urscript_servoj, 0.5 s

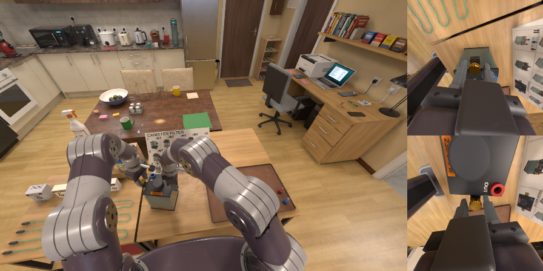R joints -35 40 32 69 0 40 -54, 439 81 958, 0 0 -100, 100 -1 0, 37. L joints 8 34 33 79 0 35 54, 482 249 960, -2 0 -100, 88 -48 -2, 37. Torso joints 807. Base. Camera 25 -10 1687, 71 -10 -69, -14 -99 0
servoj([-0.6182, 0.6941, 0.5586, 1.1956, 0.0054, 0.6932, -0.9448]) # right
rq_move(155) # right
servoj([0.1370, 0.5945, 0.5793, 1.3785, -0.0066, 0.6062, 0.9366]) # left
rq_move(155) # left
set_torso([0.807])
set_base([0.000, 0.000, 0.0000])

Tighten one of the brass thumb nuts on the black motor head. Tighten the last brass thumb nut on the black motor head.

servoj([-0.6214, 0.6941, 0.5558, 1.2003, -0.0037, 0.6888, -2.0485]) # right
servoj([0.1403, 0.5939, 0.5779, 1.3799, 0.0013, 0.6076, 2.0440]) # left
